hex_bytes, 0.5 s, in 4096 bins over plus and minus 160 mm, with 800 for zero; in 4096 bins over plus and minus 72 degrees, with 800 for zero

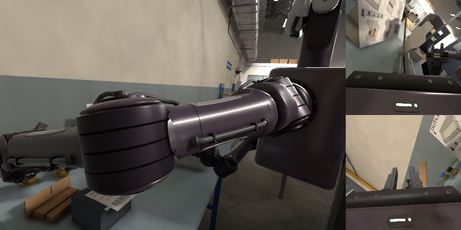R -22 175 647, -90 -44 4, -38 82 44, 26. L -230 229 546, 44 14 89, 74 -61 -28, 2. Base. Camera 391, 1 18 98, 100 -8 0

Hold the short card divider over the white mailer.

802804802800800800C36A3BB84B5E6888E8682FF0800800800
